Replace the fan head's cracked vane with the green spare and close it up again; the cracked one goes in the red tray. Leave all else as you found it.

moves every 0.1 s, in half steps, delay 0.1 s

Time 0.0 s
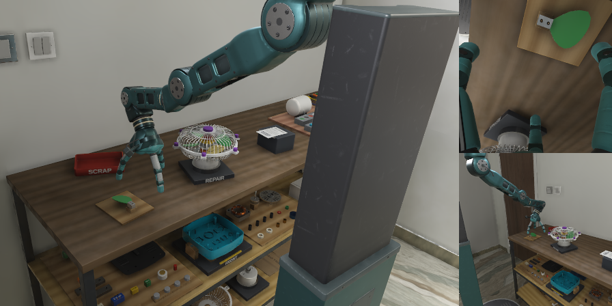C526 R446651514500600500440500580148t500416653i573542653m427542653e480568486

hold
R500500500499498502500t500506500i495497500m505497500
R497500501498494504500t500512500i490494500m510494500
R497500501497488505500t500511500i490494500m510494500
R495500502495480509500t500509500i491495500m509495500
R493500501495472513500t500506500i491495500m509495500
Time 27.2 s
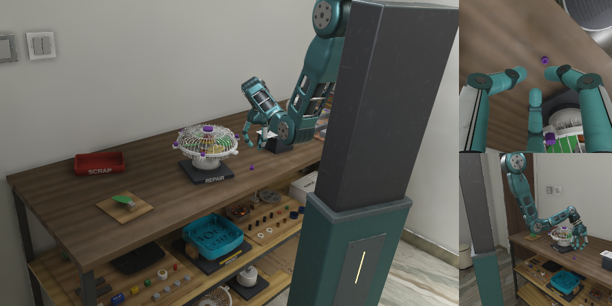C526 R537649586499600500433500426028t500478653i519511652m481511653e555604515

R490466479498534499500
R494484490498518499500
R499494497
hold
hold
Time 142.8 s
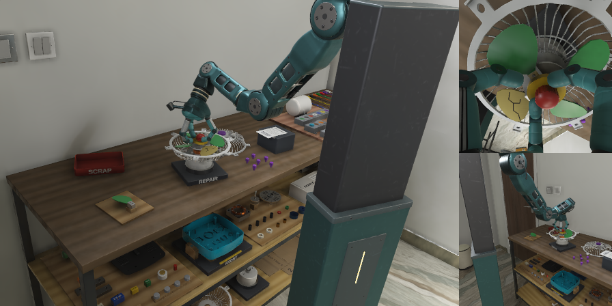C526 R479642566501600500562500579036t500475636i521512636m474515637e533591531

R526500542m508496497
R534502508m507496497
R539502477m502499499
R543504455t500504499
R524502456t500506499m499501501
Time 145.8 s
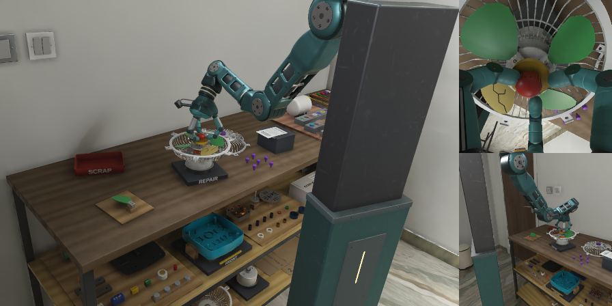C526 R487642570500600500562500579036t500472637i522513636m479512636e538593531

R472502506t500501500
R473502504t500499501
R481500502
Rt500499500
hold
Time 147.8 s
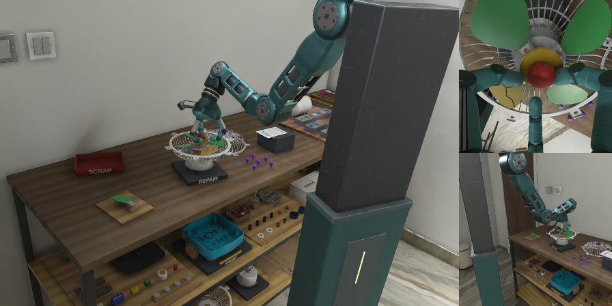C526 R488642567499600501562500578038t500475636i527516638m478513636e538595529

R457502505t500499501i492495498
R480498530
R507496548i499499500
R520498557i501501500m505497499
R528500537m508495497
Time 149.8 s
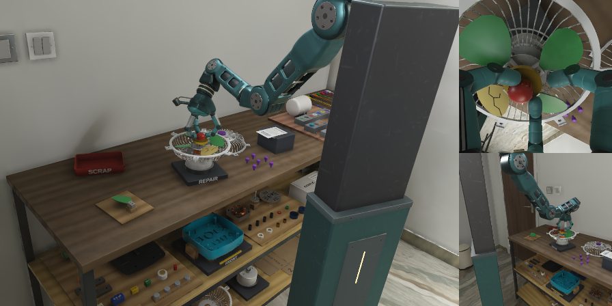C526 R483641574499600500561501579036t500470637i522513636m479512636e535590534

R519500458t500506499m499501500
R486498470
R457502478t500501500i496498498
R444504487t500499500i493496496
R457502505i492495496
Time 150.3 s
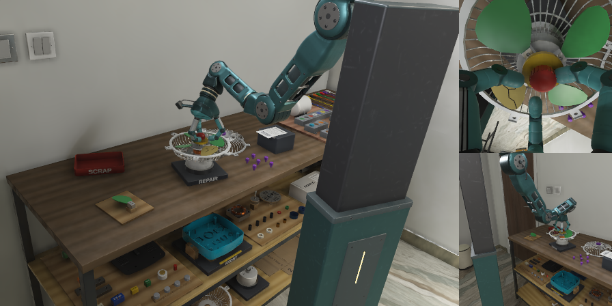C526 R485641566499600500562500578038t500476636i528516639m478512636e537594529

R480498530i494497497
R505496547i499499500m501499500
R520498557i501501501m505497499
R528500537m508495497
R535504502m506496497
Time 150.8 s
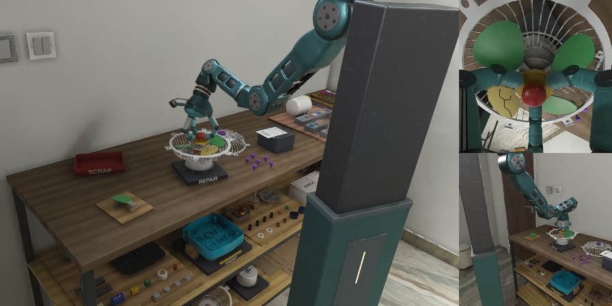C526 R482641572500600500562500579036t500475636i521512635m474515638e533589535

R539504473m501499500
R542504456t500505499
R518500473t500506499
R486498497t500504499m499501500
R472502506t500501500
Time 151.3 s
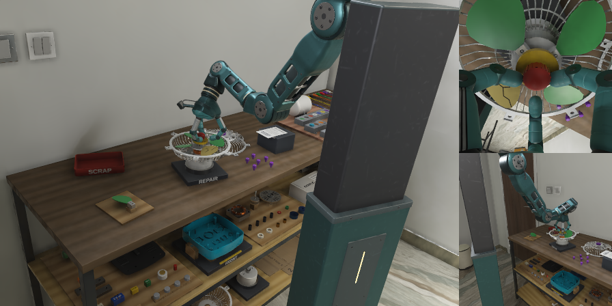C526 R488641568500600500562500579034t500475637i523513637m479512637e538594530

R473504504t500499500
hold
hold
hold
hold
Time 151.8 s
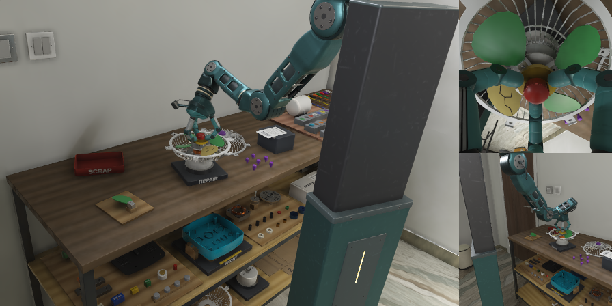C526 R483642569500600500561500579035t500475636i522513636m478513636e535592532

R499500502
hold
R496500503
R492500521
R491498536
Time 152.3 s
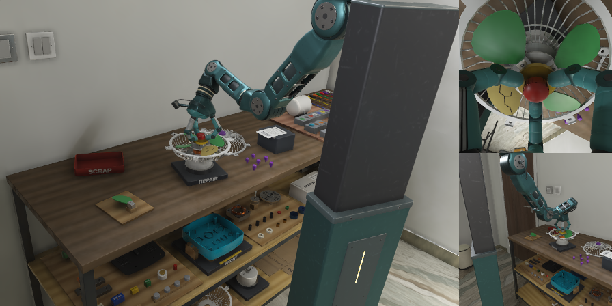C526 R483641569500600500561500579035t500475636i522513636m478513636e535592532

R509498522
R530500498
R540502473
R539504459
R516502459t500506498
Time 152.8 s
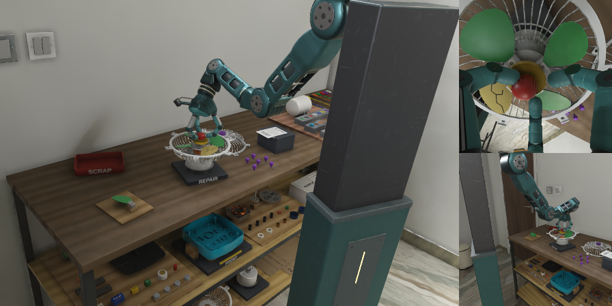C526 R485641571499600500561500579038t500470638i522513636m477513636e536592533

R482500469t500504499
R457502478t500501500
R446502486i494496498
R459502506t500499500i492496497
R482498527
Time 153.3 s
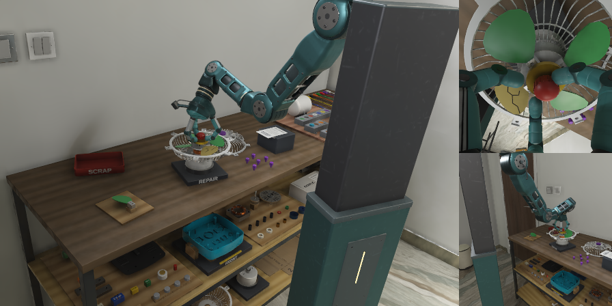C526 R482641566500600500562500579036t500475636i525515637m478513636e535593529

R509498527i499499500
R523498521i501501501m505497499
R520502513m506496498
R512502504m505497498
R504500497
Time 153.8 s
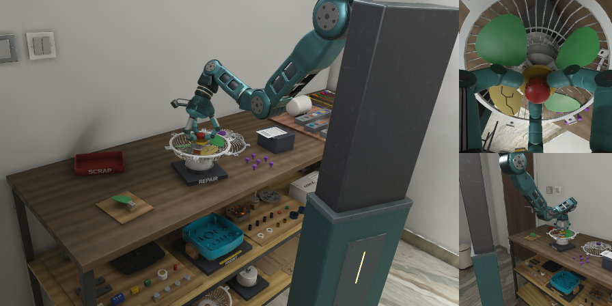C526 R483641569500600500562500579034t500475636i522512636m477513637e535592532

hold
hold
hold
R501500503m499500500
hold
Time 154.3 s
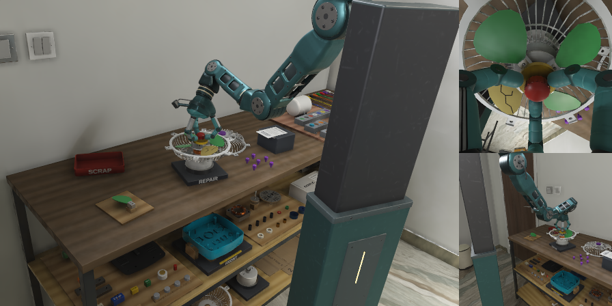C526 R484641569500600500561500579033t500475636i522513636m480512636e535592532

R500500500500504500500m498501500
R501500498500520500500
R501500498500540500500
R501500498500568500500
R500500500500590500500
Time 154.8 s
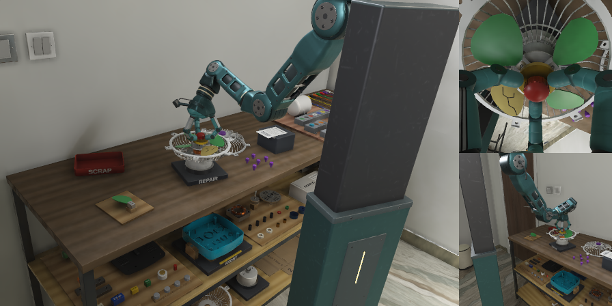C526 R484641569500600500572500569034t500475636i522513636m478513636e537593530

R500500500500600500500
R500500500502602501500
R501500498502602501500
R501500498500598500500
R498500499500580500500
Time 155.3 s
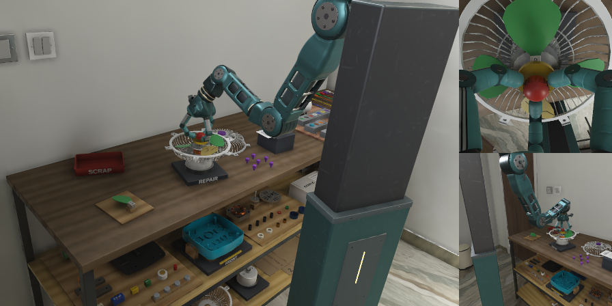C526 R484641569500600500599500487034t500475636i522513636m478513636e543600519

R498500499502556501500
R500502500502530501500
R500500500
hold
hold
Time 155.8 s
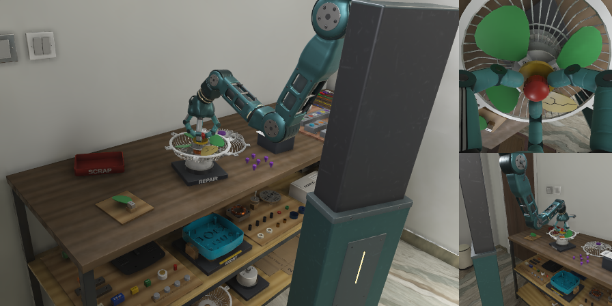C526 R484641569500600501584501445034t500475636i522513636m478513636e544602515

Rt500503500i498499500m502499500
Rt500505500i496497500m504498500
hold
Rt500504500i496497500m504498500
Rt500503500i500500499m504498500
Rt500499499i497499498m501499499
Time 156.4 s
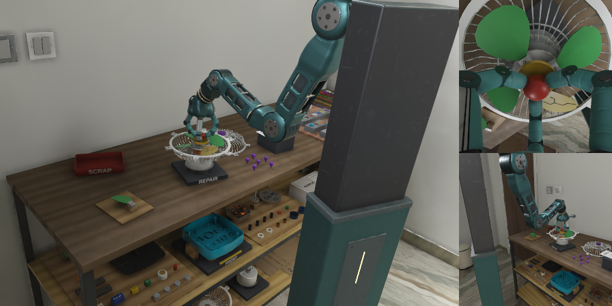C526 R484641569500600501584500446026t500480636i519511637m481511636e544602515

Rt500502497i493496495m505497496
Rt500504496i490494494m508495494
R500500500
Rt500504498m507496496
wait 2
R500498500498458499500
R500496500498414499500
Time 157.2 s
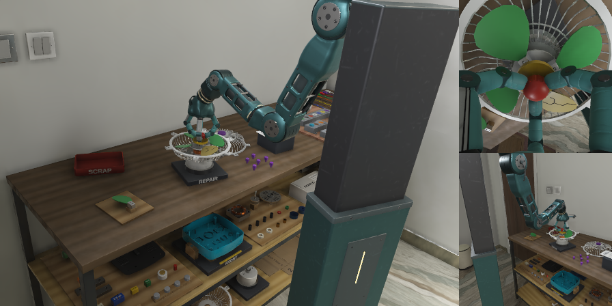C526 R484641569500600501584500446024t500480635i518511636m482510635e544602515

R500496500500396500500m507496496
R500494500499394502500t500505498i490494494m509495495
R500494500499394502500t500506497i489493493m510494494
R497494501500394500500i488493492m510494493
R500498500500394500500
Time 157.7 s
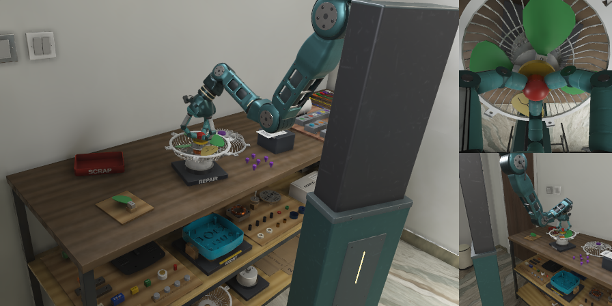C526 R484640569500600500595500531024t500480635i518510636m483510635e541598524

R499498502500400500500
R499500502498436499500
R498500499498474499500
Rt500505497i490494493m508495494
Rt500504498i492495495m507496496
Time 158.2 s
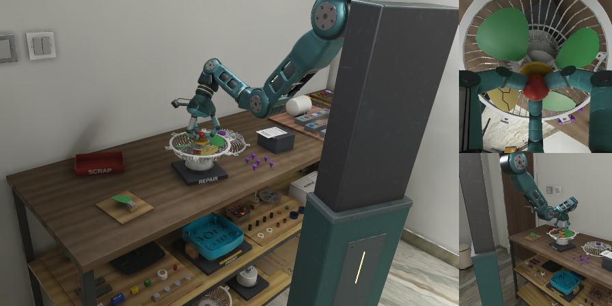C526 R483640569500600500554500584024t500480635i518510636m483510635e534591533

Ri492495495
Ri492495495
Ri492494495
R502498501
R502496501
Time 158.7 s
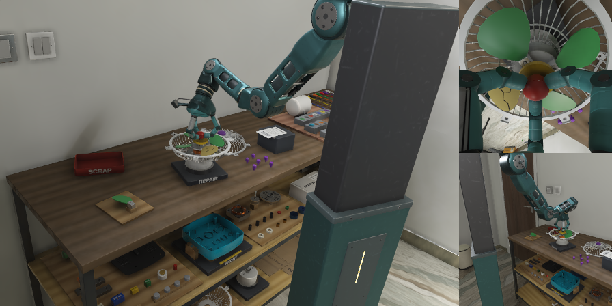C526 R483640569500600500554500584024t500480635i518511636m483510635e534591533

R500496500
R500496500
hold
hold
hold
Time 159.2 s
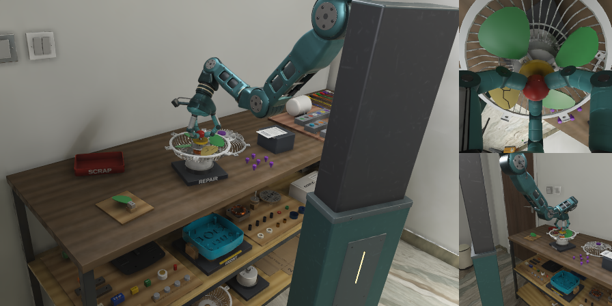C526 R484639569500600500554500584024t500480635i518510636m483510635e534591533

R500498500502502501500
R500492500503502504500
R501486498504504505500
R504478500506506505500i492494495
R516474499504518505500i492494495
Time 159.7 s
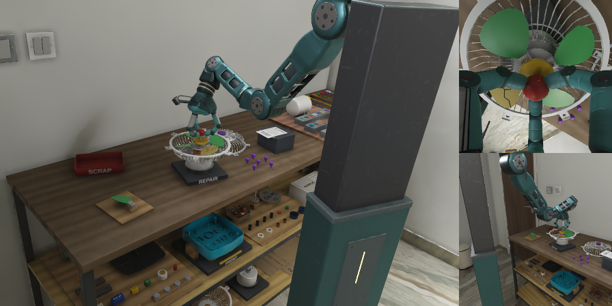C526 R484637569498600502556499583024t500480635i518510636m483510635e535592532

R532474498499532502500i492494495
R554484500495552497500i492494495
R573496501493568496500i492494495
R587510501495582497500i492494494m507495495
R592518500496588498500t500505497i491493493m508495494
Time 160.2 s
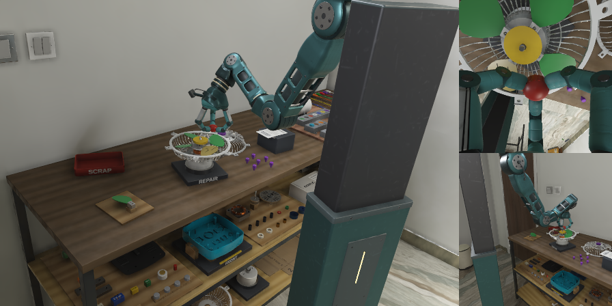C526 R497633569499600501586500551024t500480635i518510636m483510635e544598527

R595524499498590499500t500506497i489492493m510494494
R593526498498590499500i489492492m510494493
R590530499501590498500i489492492
R585536501501586498500i489492492
R576550501501574498500i489492492
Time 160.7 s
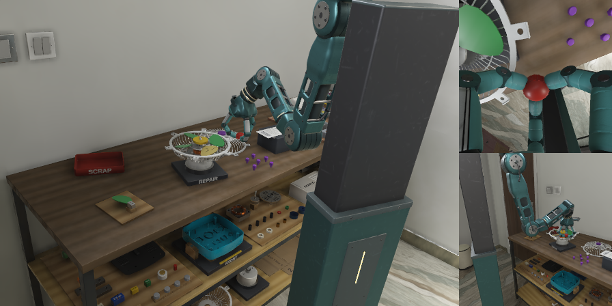C526 R521640570499600500595501470024t500480635i518510636m483510635e560606509

R563564500501562498500i489492492m510493493
R543582499501542498500i489492492
R525594499501526498500i489492492
R512592499501512498500i489492492
R504582500500504500500i489491492
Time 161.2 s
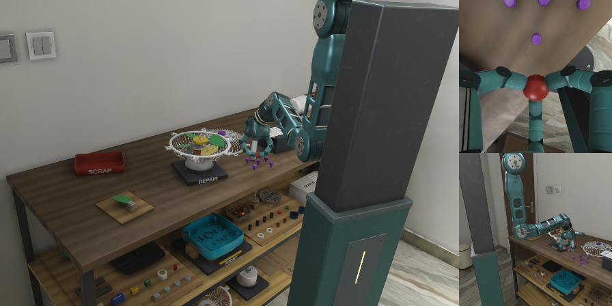C526 R534660570500600500574500433024t500480635i518510636m483510635e565607496

R502566501500502500500i489491492
R502548501i489491492
R500530500i489491492m510493493
R500520500t500503498i493493495m506495496
R500514500i493493495m506495496
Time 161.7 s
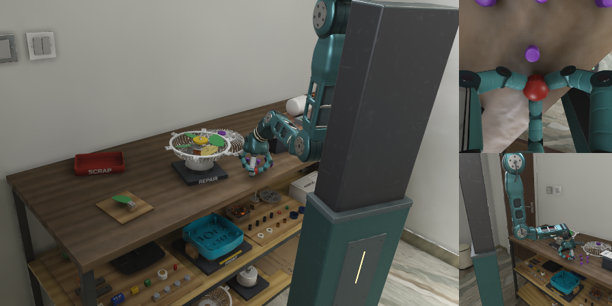C526 R535674570500600500573500432024t500480635i518510636m483510635e565608495

R500512500i493493495m506495496
R500508500i493493495m506495496
R500506500i493493495m506495496
R500504500i493493495m506495496
Ri493493495m506495496
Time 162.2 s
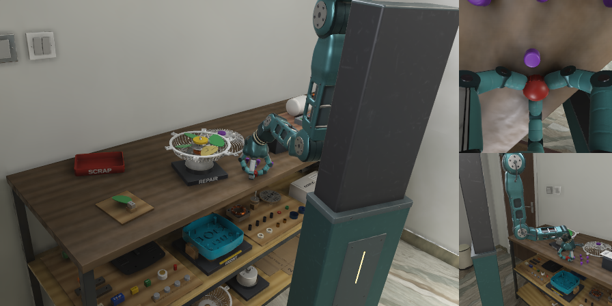C526 R535677570500600500573500432024t500480635i518510636m483510635e565607496

Ri493493495m506495496
Ri493493495m506495496
Ri493493495m506495496
Ri493493495m506495496
Rt500503499i495495496m505496497
Rt500501500i498498499m502499499
Rt500499500i501500500m499500500
Rt500499500
Rt500498500i502501500m499501500
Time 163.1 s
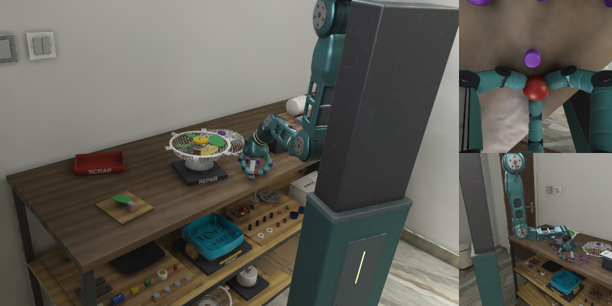C526 R534677570500600500573500432026t500479636i519511636m482511636e565607496

Rt500497500i502501500m498501500
Rt500494500i505503500m495503500
Rt500494500i507504500m494503500
Ri507504500
Ri504502500
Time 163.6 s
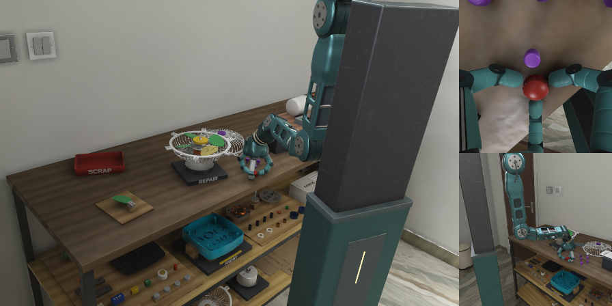C526 R535677570500600500573500432038t500472636i524514636m477514636e565607496

Rt500499501
hold
Rm500500501
Ri499499500
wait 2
R500496500t500494503i504502504m494504504
R500488500t500492503m493504504
R500476500t500495502
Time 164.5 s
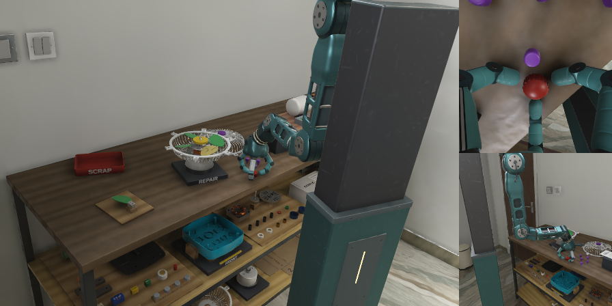C526 R535676570500600500573500432047t500468638i528516638m473516639e565607496

R498464499t500499501m498501501
R498444499
R498428499
R497410501500498500500
R493400501500494500500m501500500
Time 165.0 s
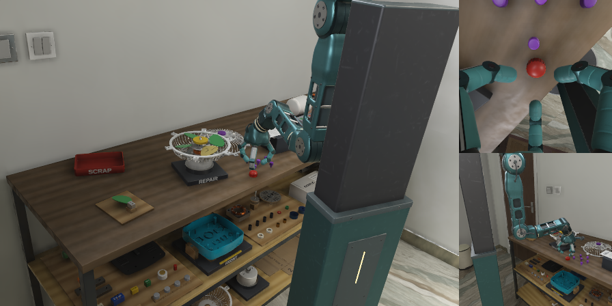C526 R534662570500600500573500432053t500465640i530517640m469518640e566608495

R481400502500484500500
R463408502500472500500
R439424500498452499500
R419442501498436499500
R403456500498424499500
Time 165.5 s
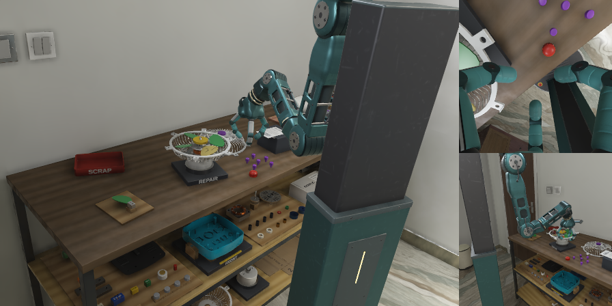C526 R524638570500600501589500455053t500466640i530517640m469518640e563607503

R396464501497418501500
R392472501499416502500
R390478500499416502500
R397490499499420502500
R408498500499428502500
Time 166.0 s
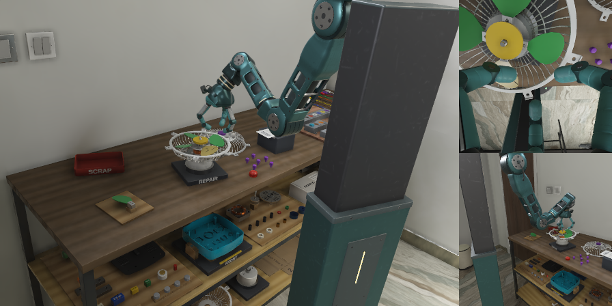C526 R496630569500600500596500529053t500465640i530517640m469518640e548601522

R435504500499448502500
R460504500499468502500
R482502500500484500500
R496500500
R500500500
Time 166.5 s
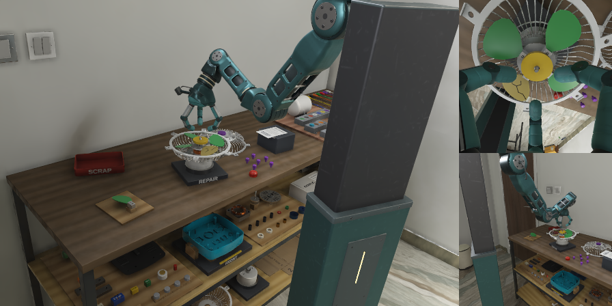C526 R483631569500600500580500560053t500465640i530517640m469518640e537593530

hold
hold
R500512500
R502526501
R502540501
R501544503
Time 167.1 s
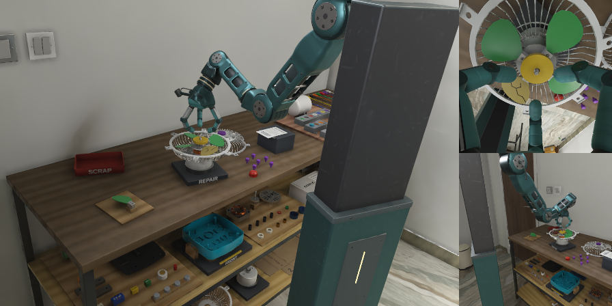C526 R484634569500600500580500560053t500465640i530517640m469518640e537594530

R502540501
R502528501
R500518500
R500510500
hold
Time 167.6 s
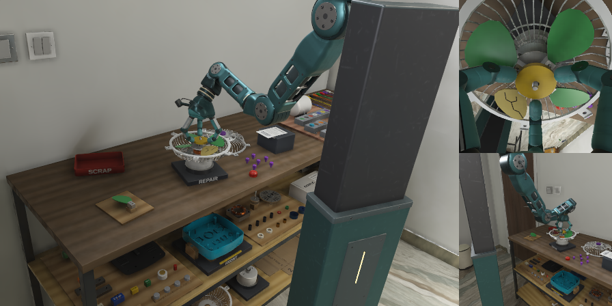C526 R484642569500600500580500560053t500465640i530517640m469518640e538595529

R500502500
hold
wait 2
Rt500505497i496498497m504498496
hold
Rt500504497m504498497
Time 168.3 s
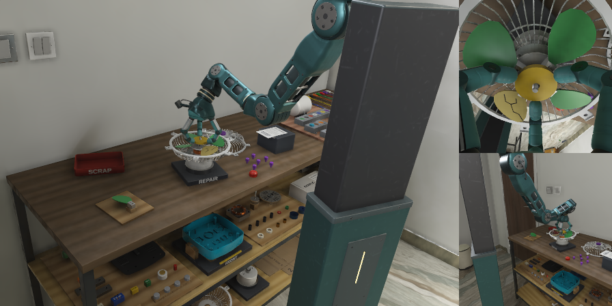C526 R484643569500600500580500560049t500468638i528516639m471517639e538595529

Rt500497501i501501500m499500500
Rt500500501i498499499m503498499
Ri497498499m504498499
Rt500503498i496497497m505497497
Rt500504496i495497497m505497497
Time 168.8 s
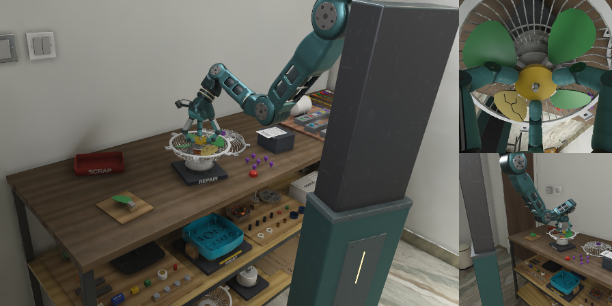C526 R484643569500600500580500560046t500468639i527515637m473516637e538595529

hold
Rm506497497
Rt500504498i494497497
Rt500505498i493496497m507496497
R500496500i493496496m508495496
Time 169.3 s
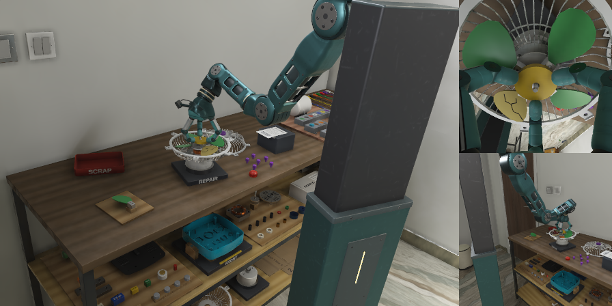C526 R484643569500600500580500560045t500468637i526515636m473515637e538595529

R500490500
R500484500t500507497i491495495m510494495
R500476500
R500464500
R497456492500496500500
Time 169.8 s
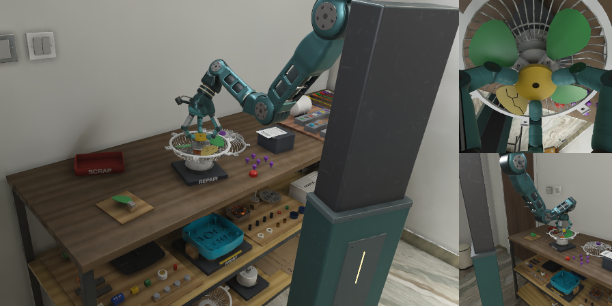C526 R484639569500600500580500560045t500468637i526515636m473515637e538595529

R492450480500492500500
R484458461500484500500
R477474439498476499500
R471496420498470499500
R467512411500466500500
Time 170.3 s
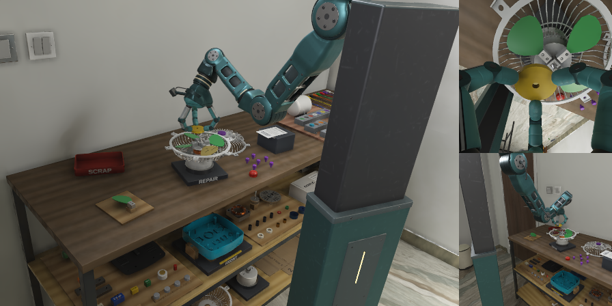C526 R480629559500600500571500571045t500468637i526515636m473515637e535594527

R464522408500464500500
R465528406498462499500
R467534411497464501500
R468542417499468502500
R473554426500472500500
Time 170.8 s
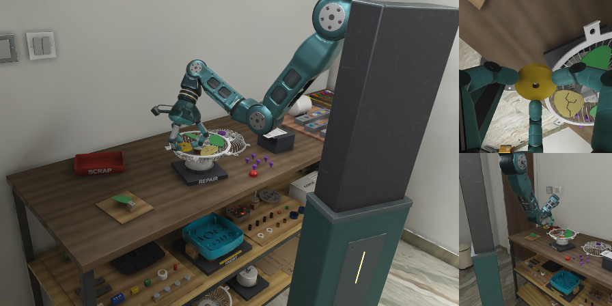C526 R471636535500600500544500590045t500468637i526515636m473515637e532597517

R477566439500476500500
R482580452499480502500
R487592464499484502500
R491592473497490501500
R494584481499492502500
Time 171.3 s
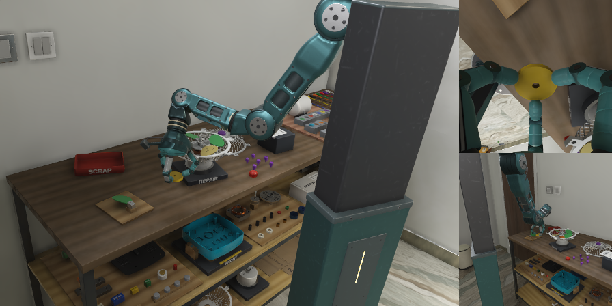C526 R467657521500600500526500597045t500468637i526515636m473515637e531598510

R495570488
R497554492500498500500
R497536496
R498524499
R500516500
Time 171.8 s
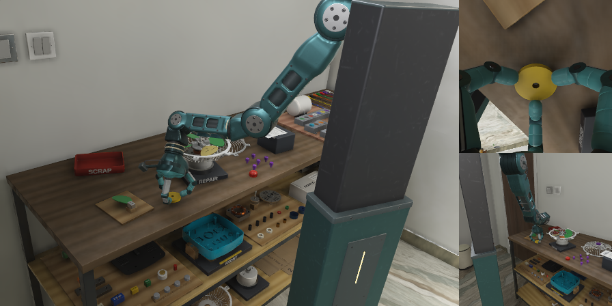C526 R465672518500600500523500597045t500468637i526515636m473515637e528597510

R502512501
R502510501
R500508500
R500506500
hold
